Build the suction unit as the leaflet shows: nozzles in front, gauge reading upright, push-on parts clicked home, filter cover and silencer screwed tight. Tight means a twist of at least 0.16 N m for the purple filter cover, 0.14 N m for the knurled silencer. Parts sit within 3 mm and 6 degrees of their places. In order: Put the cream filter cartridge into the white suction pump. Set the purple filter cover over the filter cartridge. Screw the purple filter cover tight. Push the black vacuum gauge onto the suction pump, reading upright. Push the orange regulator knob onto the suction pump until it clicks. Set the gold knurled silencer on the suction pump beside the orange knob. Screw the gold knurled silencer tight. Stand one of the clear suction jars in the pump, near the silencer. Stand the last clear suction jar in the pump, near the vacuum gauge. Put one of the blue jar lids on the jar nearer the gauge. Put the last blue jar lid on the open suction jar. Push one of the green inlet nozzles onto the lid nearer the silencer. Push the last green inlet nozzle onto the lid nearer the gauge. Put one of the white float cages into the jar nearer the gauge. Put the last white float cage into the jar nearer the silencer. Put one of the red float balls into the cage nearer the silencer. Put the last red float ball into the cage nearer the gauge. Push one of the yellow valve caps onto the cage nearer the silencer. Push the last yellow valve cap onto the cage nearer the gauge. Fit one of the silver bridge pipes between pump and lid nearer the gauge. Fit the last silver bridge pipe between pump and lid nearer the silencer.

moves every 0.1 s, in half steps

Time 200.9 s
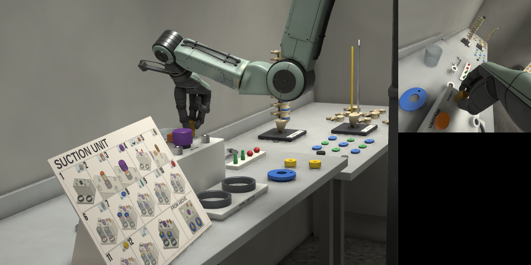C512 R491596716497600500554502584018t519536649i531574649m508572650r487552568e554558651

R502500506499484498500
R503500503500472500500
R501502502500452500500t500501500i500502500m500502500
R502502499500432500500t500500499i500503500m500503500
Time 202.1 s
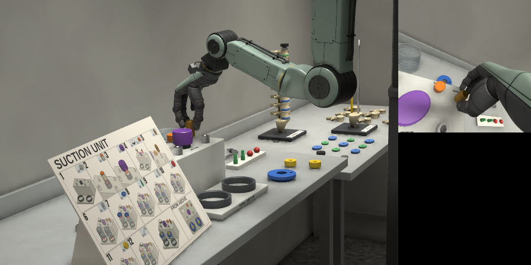C512 R491596716498600499437499578028t519532648i531579649m508579650r487548576e576561640

R500500500501440502500m501501500r500500503
R500500500501442502500t500501500r500500502
R500500500501442502500
R500502500502438499500
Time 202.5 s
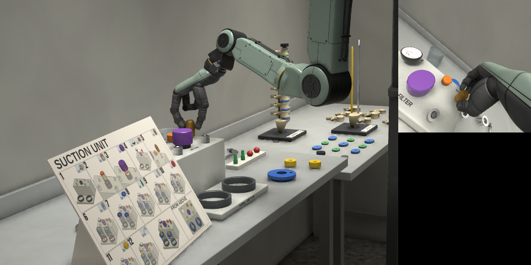C512 R490596716497600499407498537028t519533648i531579649m509580650r487548580e573561643

R500500500502436499500
R500500500500432500500
R500500500500426500500
R500500500500422500500
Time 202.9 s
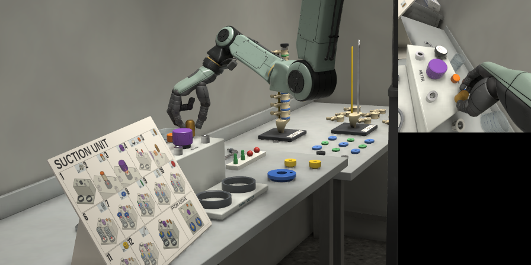C512 R490596716498600500402498483027t519533648i531579649m509580650r487548580e567559654

R502500499500416500500
R503500500500410500500
R501500502500422500500
R500500500500458500500
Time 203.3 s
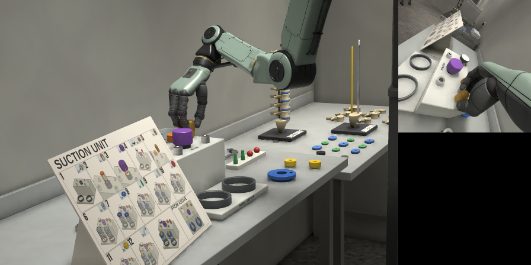C512 R490596716497600499428497431027t519533648i531579649m509580650r487548580e557554669

hold
hold
hold
hold
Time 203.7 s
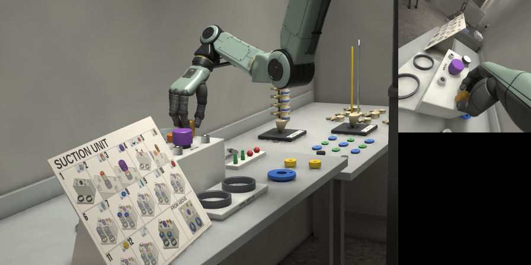C512 R491596716497600499429497430027t519533648i531579649m509580650r487548580e556554671

R498500501499504498500t500501500i500499500m500497500
R498500501499512498500t500504500i500497500m500495500
R500500500499544498500
R502500499500576500500t500503500i500497500m500497500
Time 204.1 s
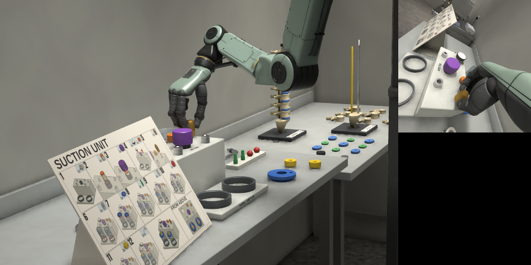C512 R490597716498600498414498449021t519535648i531576649m509575650r487548580e559555668

R502500499500586500500i500501500
R500500497499584498500t502521493i499491497m499489495r500500498
R500500500499582498500t505538483i497482493m498480490r500500496
R498500501500576500500t506542480i497480493m498478489
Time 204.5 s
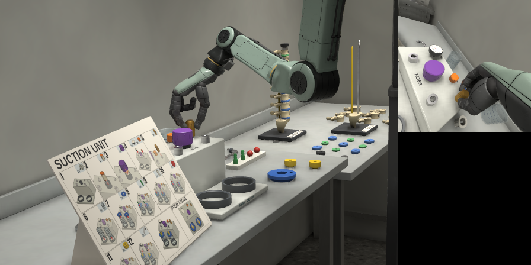C512 R491597716499600498400499509016t519539647i530574649m507573649r487548577e568560652

R498498501501568502500r500500496
R498498501501566502500t505539482m500481491r500500497
R497498503500564500500t505536484i498482494m500482492r500500497
R497498503500560500500t503531487i498485495m500485493r500501497
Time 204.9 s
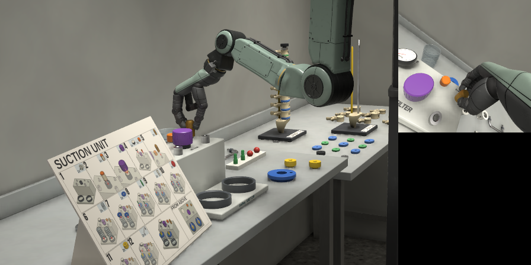C512 R491597716498600499414499551015t520539648i531574649m507573649r487548573e574561642

R498500504500558500500t502526490i498489496m500488494r500501497
R498500504499558498500t501520493i498492497m501492496r500501497
R498500504499558498500t500515495i498495498m501494497r500501497
R498500504499558498500t500513497i499495499m500495498
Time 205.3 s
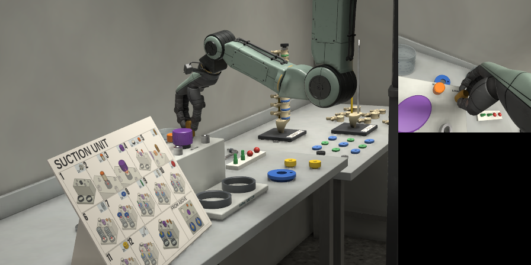C512 R491597716497600499449500586017t520538648i531574649m508573649r487550569e576561640

R500500503499558498500t500514496r500501498
R500500503499560498500t501522493i498492498m500491497r499502499
R501500504499566498500i498492497
R501500504497572497500i498491497
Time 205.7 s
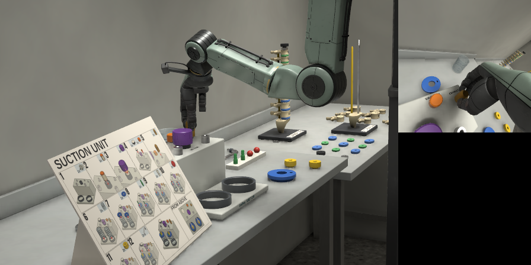C512 R491597716496600499495501600017t519537648i530573649m508572649r486552567e571561643

R501500504497574497500t501521493
R501500504497580497500t501521494i499492498
R503500503497582497500t501520494i499493498m499492497
R503500503497556497500t501520494i499494498m500493497
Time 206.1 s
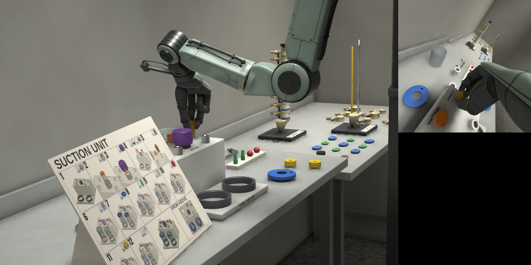C512 R490597716497600500551502586017t519536648i531572649m508572649r486552567e557558649

R503500503497522497500t501518495i499495499m500494498
Rt502517495i499496499m500495498
Rt502516496i499497499
R501500502500500500500t502514496m500496498
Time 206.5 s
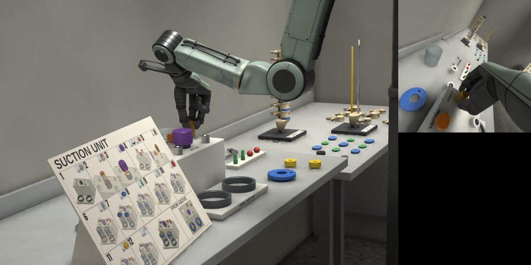C512 R490597716497600500555502584017t518536649i531573649m508572649r486552567e554558651

hold
hold
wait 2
R503500503499498498500t501507499i500499500m500498500
R504500505499492498500t500499500i500501500m500500501
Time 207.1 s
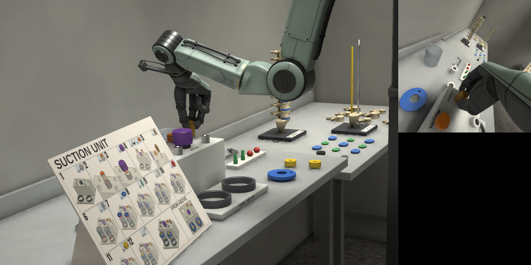C512 R490597716497600500555502584018t518536649i531573649m508572649r486552567e554558651

R503500503499482498500m500501500
R501502502499468498500i500501500
R501502502500444500500t500501499i500501500m500502499
R503502500501426502500t500500499i500502500m500502500
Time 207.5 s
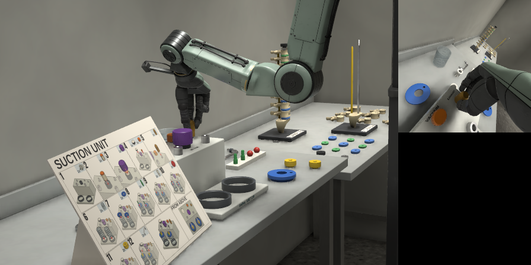C512 R490597717498600499531502595022t519533649i531574649m508573649r486552567e560559648

R503500497501422502500t500498500i500503500m500503500
R502500499501426502500t499499500
R500500500503432500500m500503500r500499501
R500502500503434500500t500501500i500502500m500503500r500498505
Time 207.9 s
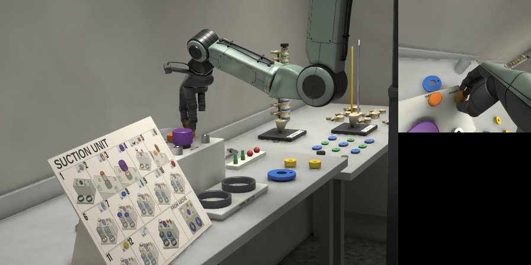C512 R491596717498600499476501597026t518531649i531577649m508577649r486552568e572561642

R499502498501436502500t501501500r501497508
R500500497501440502500r501497508
R502500499501442502500t501501500i500501500r500499506
R500500500501442502500r500500504
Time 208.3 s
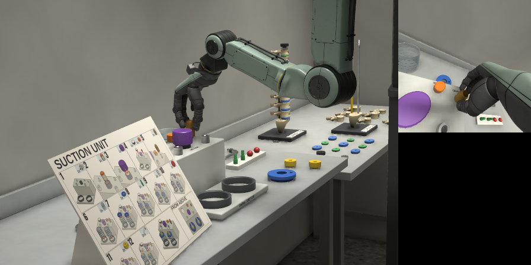C512 R490597716498600499439500579027t519532649i531578649m508579649r487548576e576561640

R500500500501442502500
R500500500501442502500
R500500500500440500500r500500501
R502500499500436500500
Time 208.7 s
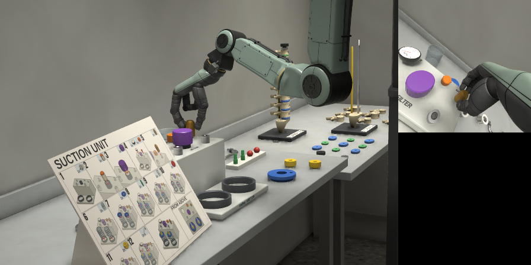C512 R490597716498600499408498539027t519533649i531579649m508579649r487548579e573561644

R500500500501434502500
R500502500500432500500
R500500500500426500500
R500500500500420500500
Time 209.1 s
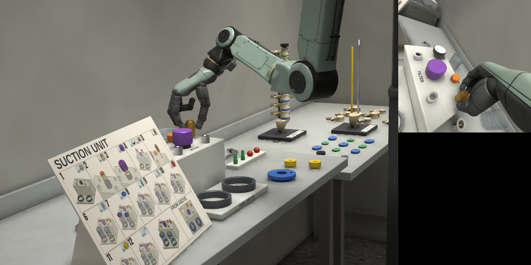C512 R490597716497600500401497486027t519533649i531579649m508579649r487548580e566559655

R500500500500414500500
R503500500502408499500
R503500500502430499500
R500500500499470498500
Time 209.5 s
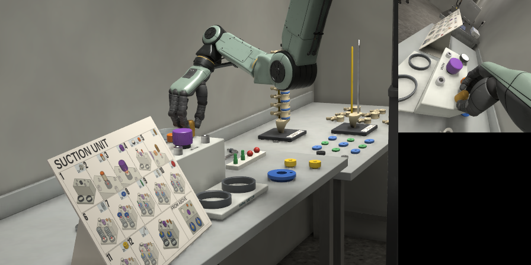C512 R491597716497600500424497435027t519533649i531579649m508579649r487548580e557554670

hold
hold
hold
R500500500
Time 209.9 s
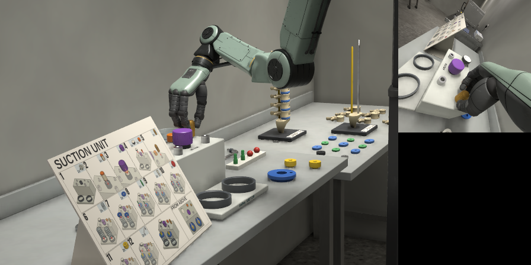C512 R491597716497600499429497430027t519533649i531579649m508579649r487548580e556554671

Rt500502500m500499500
R500500500500504500500t500505500i500497500m500496500
R500500500500514500500
R500500500499548498500t500504500m500496500
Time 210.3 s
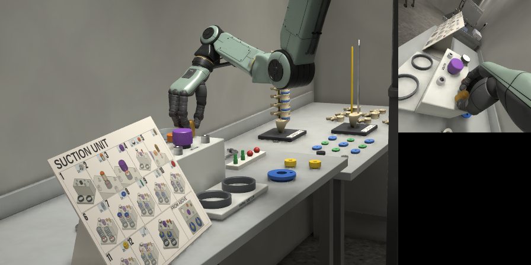C512 R491597716497600499425497433022t519536649i531577649m508576650r487548580e557554670

R500500500499578498500t500499500i500497501m500501500
R500500497499586498500t502514496i499496499m499494498r500500499
R500500497500584500500t504531488i498487495m499486493r500500496
R500500500498582501500t505540482i498483493m499481491
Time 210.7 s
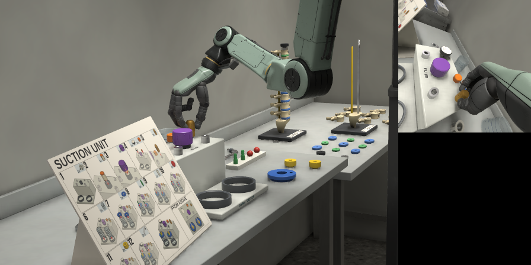C512 R491597716499600499401498488017t519539648i530575649m508574649r487549578e566559655

R498498501498574501500t505535485i498485494m499484492r500500496
R498498501500568500500t505534486m499484493r500500497
R498498501500566500500t504531488i497486496m499485494r500500497
R497498503500564500500t504528489i498487496m500487495r500501497
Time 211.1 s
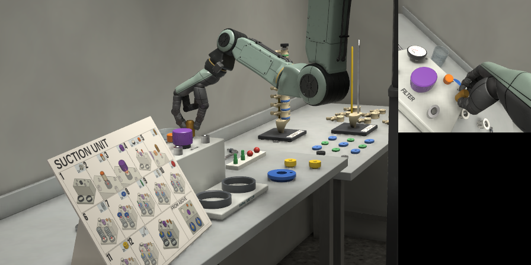C512 R491597716498600498409499541015t519540648i531575649m507573649r487549574e573561644

R497498503500560500500t503526490i498489496m500489495r500501497
R498498504502558499500t502522492i498491496m501491496r500501497
R498498504502558499500t502519494i498492497m500492497r500501497
R498498504500558500500t501517495i498493498m500493498r500501497
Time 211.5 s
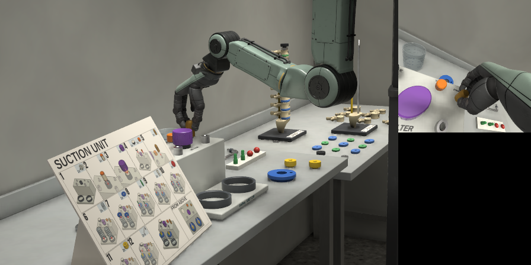C512 R491597716498600499436500577016t520539648i531575649m508573649r487550570e576561640

R498498504500558500500r500501498
R500498506499558498500t501519494r500501499
R501500504499562498500
R501500504499566498500
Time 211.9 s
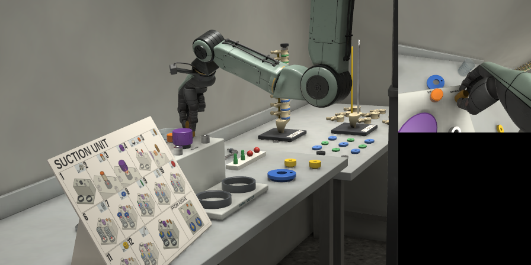C512 R491597716497600499477500597017t520538648i530574649m507572649r487551568e573561642

R501500504499568498500
R501500504497572497500t500518494i499494498m500495497
R502500506497580497500
R504500505497582497500t500519494
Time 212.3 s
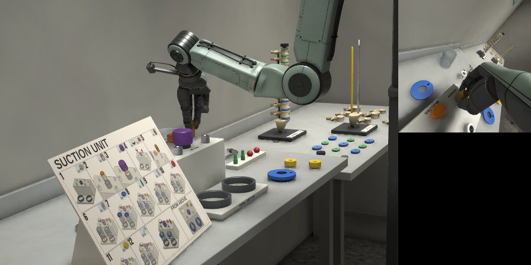C512 R490597716497600500532501595017t519537648i530574649m507572649r487551568e561559647

R504498505497556497500t501523493i499493498m500494498
R504498505497524497500t502527491i499491498m500492497
Rt503527490i499492497
Rt504525491
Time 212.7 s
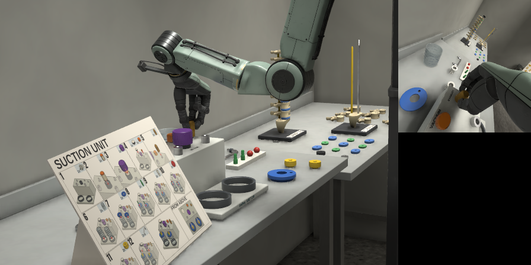C512 R490597716497600499555502583016t518537648i530573649m508572649r487551568e554558651

R501500502500500500500t503523493i499494498m500493497
hold
hold
hold
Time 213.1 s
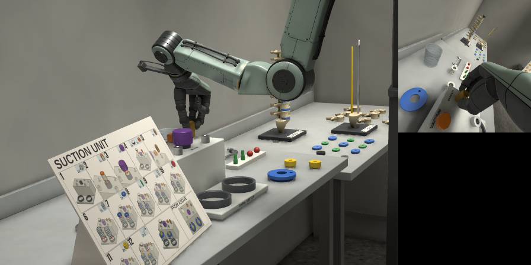C512 R490597716497600500556502583017t518538648i530573649m508573649r487551568e554558651

R500500500500500500500
hold
hold
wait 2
R500500500500500500500
